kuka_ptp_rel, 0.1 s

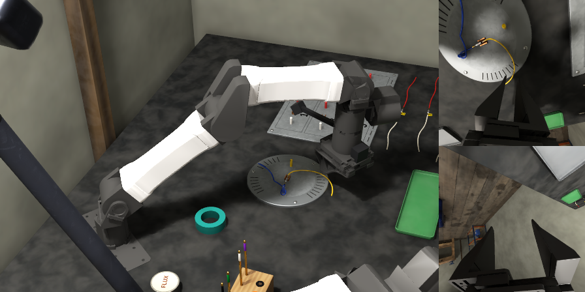R joints -9 -40 139 37 82 5, 300 -307 123, 70 4 -72, 11 98 16, 75. L joints 20 55 42 84 94 -68, 514 192 41, -1 7 -100, 100 5 0, 22. Camera -276 -746 1017, 39 70 -60, 85 -53 -5

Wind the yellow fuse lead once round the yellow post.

L: PTP_REL {A1 0.00, A2 0.00, A3 0.00, A4 0.04, A5 0.02, A6 -0.16}
